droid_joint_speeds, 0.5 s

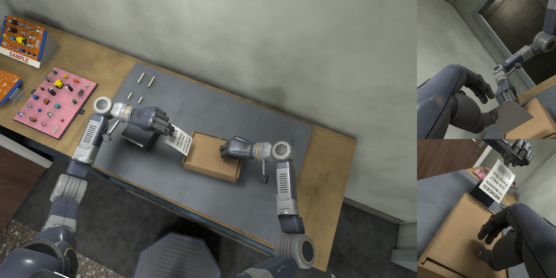R joints 41 59 -68 57 111 -77 -83, 551 -136 964, 3 38 -92, 7 92 38, 8, tips 15 35 123, 24 58 125, 6 58 125, -10 40 66, -21 39 60. L joints 31 54 -45 52 124 -89 -86, 547 84 1084, -2 -79 -61, 5 61 -79, 18, tips 15 -29 124, 23 -62 125, 7 -61 125, -10 -40 66, -21 -39 59. Torso joints 644. Base. Camera 209 -138 1949, 37 8 -93, 22 -97 0

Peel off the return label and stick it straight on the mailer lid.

[0.02, 0.03, 0.02, 0.05, 0.00, -0.02, 0.05, 0.63, -0.001, 0.003, 0.002, 0.000, 0.000, 0.000, 0.000, 0.000, 0.000, 0.000, 0.000, 0.000, 0.000, 0.000, 0.000, -0.07, -0.02, 0.02, 0.00, 0.00, 0.06, 0.00, 0.82, 0.000, 0.000, 0.000, 0.000, 0.000, 0.000, 0.000, 0.000, 0.000, 0.000, 0.000, 0.000, 0.000, 0.000, 0.000, 0.000, 0.000, 0.000, 0.000]
